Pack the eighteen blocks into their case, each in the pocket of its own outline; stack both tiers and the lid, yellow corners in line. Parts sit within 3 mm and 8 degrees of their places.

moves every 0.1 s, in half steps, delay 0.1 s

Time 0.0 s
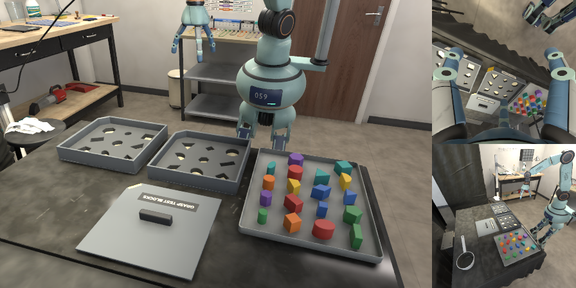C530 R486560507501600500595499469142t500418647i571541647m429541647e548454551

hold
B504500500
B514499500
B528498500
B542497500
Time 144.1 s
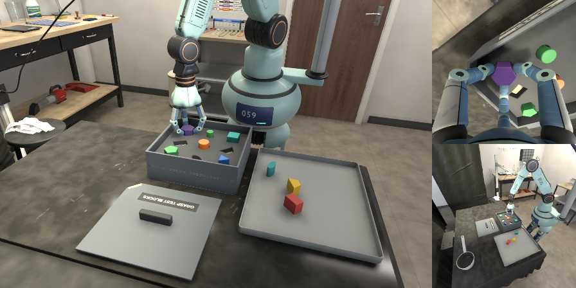C530 R481609457502600500526499403039t500471646i524513647m477513647e511469481

R500474500t500499500
R503462497500502500500t500499500i502501500m497502500
R511454490500504500500
R527466474500508500500i501501500
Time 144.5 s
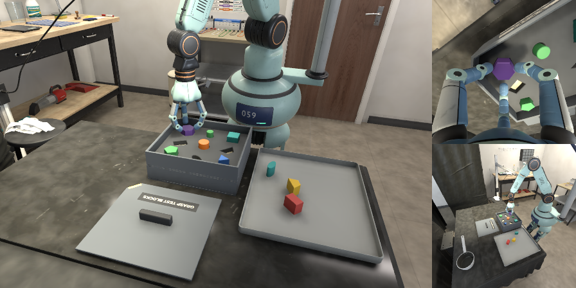C530 R482602456502600500525499403045t500469646i527515647m474515647e516464485

R544486458500514500500
R559496441500518500500
R572500430500522500500
R574500428500524498500
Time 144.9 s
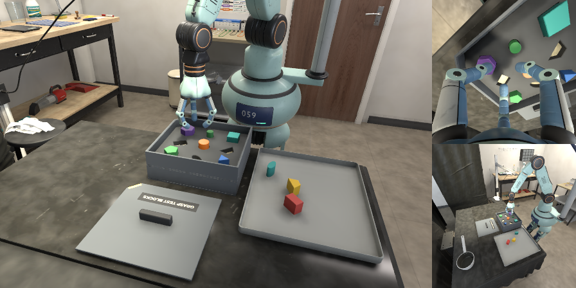C530 R492599446501600500514500401047t500469646i527515647m472516647e523463482

R575500426500524498500
R575500426500524500500
R577500427498526500500
R577500427498526500500
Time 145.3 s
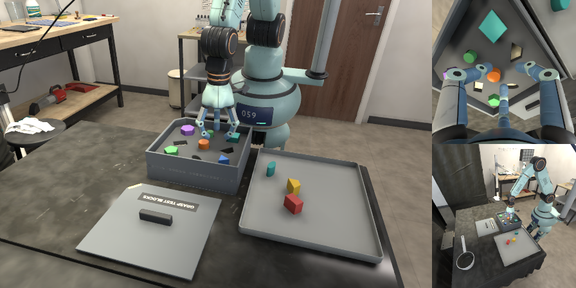C530 R507599432501600501497501400047t500469646i527515647m472516647e528465477

R575500426498524500500
R575500424499524498500
R575502426499524498500
R574506428498524500500
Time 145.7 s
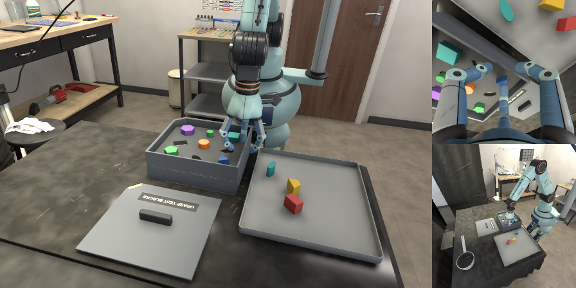C530 R523599415500600500478500402047t500469646i527515647m472516647e535469469

R574514428500524500500
R572528430500522500500
R567542432498522500500
R563554438498522500500
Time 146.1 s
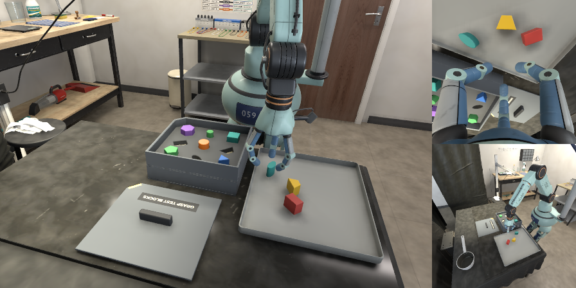C530 R541604398500600501460501409047t500469646i527516647m472516647e543480456

R558556443498518500500
R542544457498514500500
R527530474498508500500
R511514488498504500500
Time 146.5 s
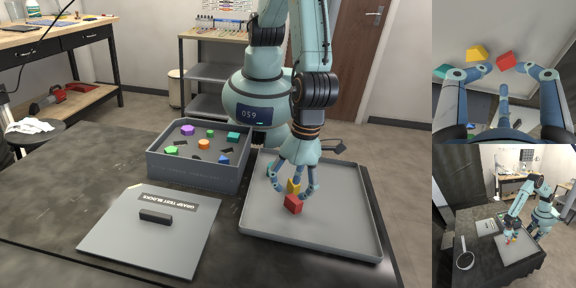C530 R552613387499600501449501414047t500469646i527516647m472516647e548489449

hold
hold
R500500500
R500502500t500504500i496498500m505498500
R500514500
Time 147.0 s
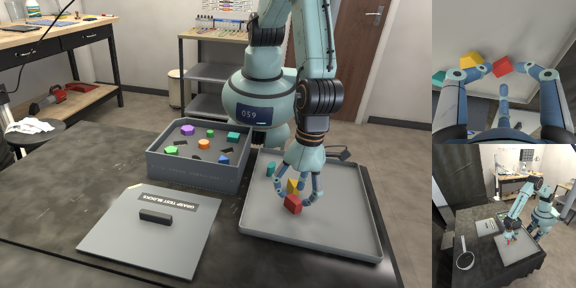C530 R553615386499600500447500415047t500469646i527516647m472516647e549491447

R500528500499498498500t500504500m504498500
R500528498i496498499m503498499
R500520500500500500500t500505498i492495497m507495497
R500510500t500501500i498499499m502498499
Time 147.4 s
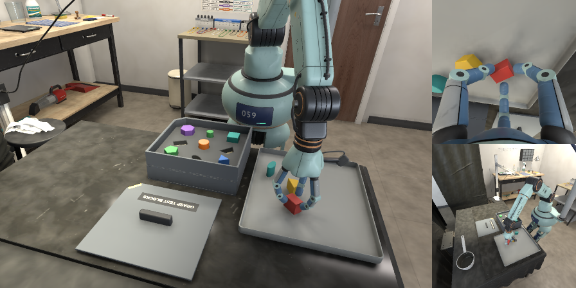C530 R553620386500600500448500415038t500473646i523513646m477514646e549494446

Ri502501501m498501501
hold
Rt500499501
Rt500504500i497498500m504498500
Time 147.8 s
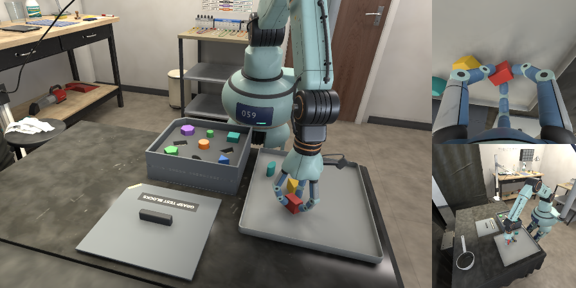C530 R553621386500600500448500415035t500474646i522513646m478512646e549494445

Rt500504500i496498500m504498500
Rt500505500i496498500m504498500
Rt500504500i496498500m504498500
Rt500501499i499499499m502499499
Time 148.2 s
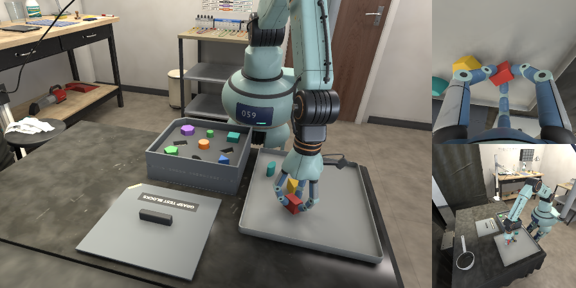C530 R553621386500600500448500415029t500478647i519511647m480511647e549494445

Rt500503498i495497497m506496497
Rt500507497i491494495m510494495
Rt500508497i490494495m510493495
R500498500t500508497m510494495
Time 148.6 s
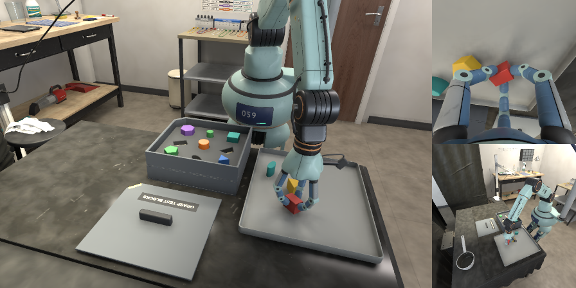C530 R553621386500600500448500415026t500479646i518510645m482511646e549494445

R498486501
R493470502500498500500t500508497m510494495
R480450513500490500500i490495496
R464436528500482500500m510493495
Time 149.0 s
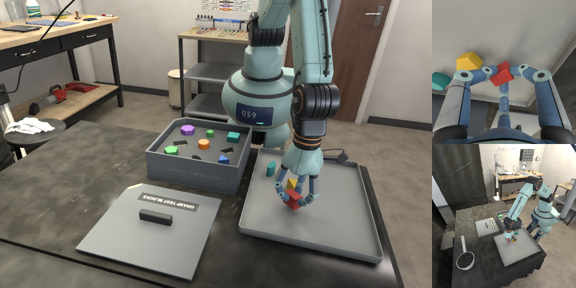C530 R551615387500600500451500413025t500479646i517510645m482511646e547489448

R446430540500474500500
R434430547502466500500
R429434552502464500500
R428442554502464500500
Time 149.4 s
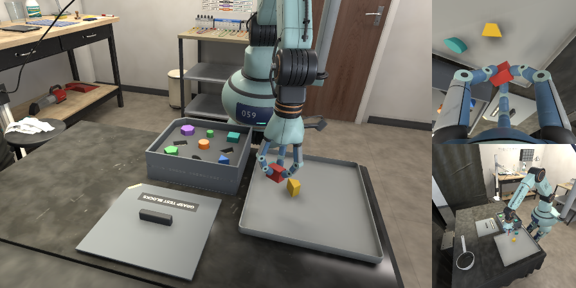C530 R540601395501600499469500405025t500479646i517510645m482510646e543479457

R426460553502464500500
R425478553502464500500
R422490554502462500500
R426498553502462500500
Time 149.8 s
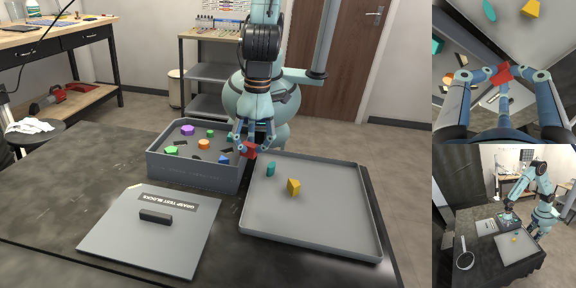C530 R524593407501600500497500400025t500479646i517510645m482510646e536470468

R427500551501462502500
R424500555500462502500
R424500555500462500500
R426500553502464500500
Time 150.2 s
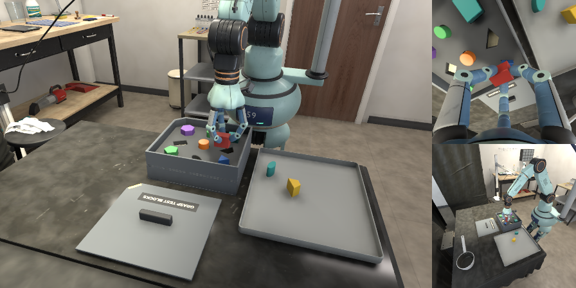C530 R505593421502600499529499404025t500479646i517510645m482510646e528466475

R426500553501464502500
R426500553501462502500
R424504555502462500500
R426512553502462500500
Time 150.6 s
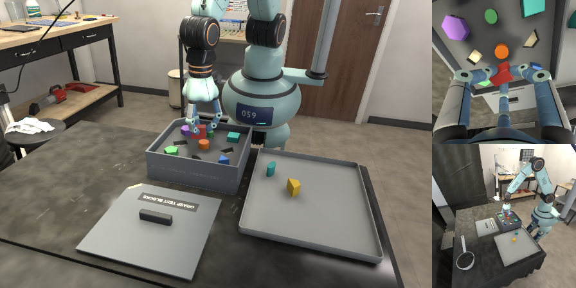C530 R489594433502600500554499416025t500479646i517510645m482510646e521465479

R439530544500468502500
R454544534500476502500t500509496i491495496m510493495
R475542518502486500500
R490530506
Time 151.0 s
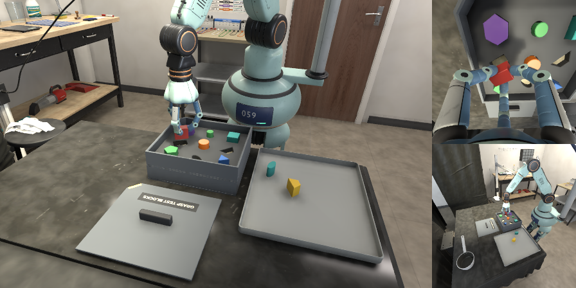C530 R479602440502600500569499428025t500479646i517510645m482510646e514469478

hold
R500504502
hold
hold
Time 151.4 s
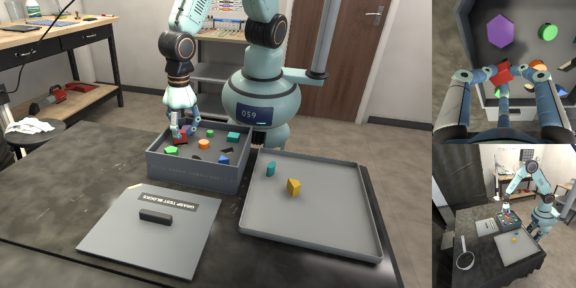C530 R478604441502600501569499428025t500479646i517510645m482510646e513470477

hold
R502502499501498502500
R502506499
R502510500502498500500
R500510500
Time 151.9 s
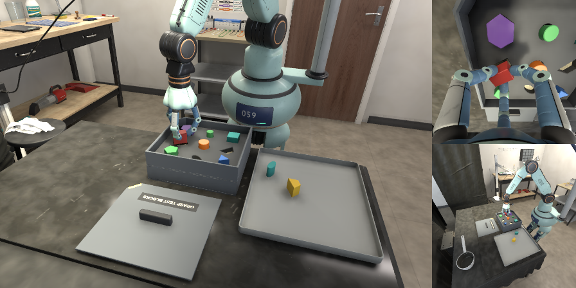C530 R478604441501600501570501429025t500479646i517510645m482510646e513471476

R500510500
R500510500
R500510500
R500510500
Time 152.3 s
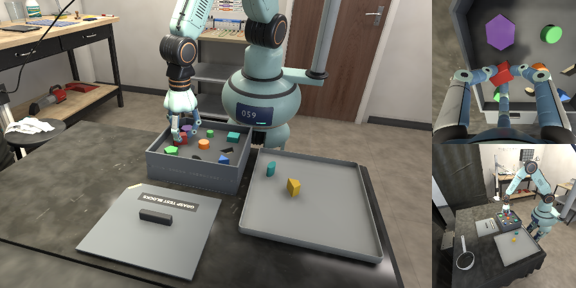C530 R478606441501600502570501429025t500479646i517510646m482510646e512472475

R500510500
R500508500
R500504500
R500502500
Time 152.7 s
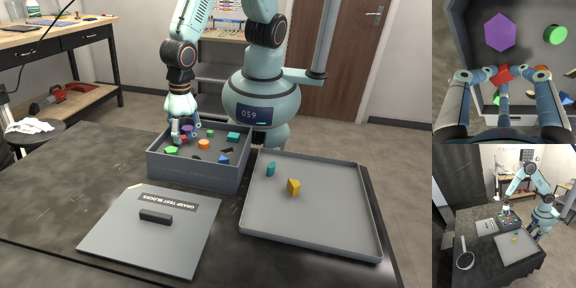C530 R478609441501600502570501429025t500479646i517510646m482510646e511473474

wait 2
Rt500507497i494496497m507494496
R500502498t500502499i498498499m503498499
R500500498t500499500i501501500m499501500
R498496500t500497500i503502500m497502500
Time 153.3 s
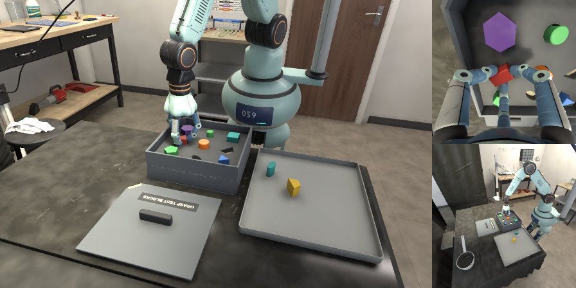C530 R478609441501600502570501429027t500478646i518510646m481511646e511473474

R500486500t500497500i503502500m497502500
R500474500
R506462500
R513456497t500499500i502501500m498501500
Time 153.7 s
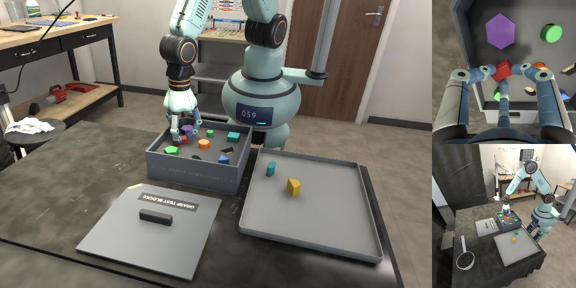C530 R478605441501600502570501429033t500475646i521512646m479512646e513472476

R537468491500496500500t500498500i503501500
R562486485500494500500i503501501
R584496478500494500500t500499501i502501501
R597500475498492500500m499501501
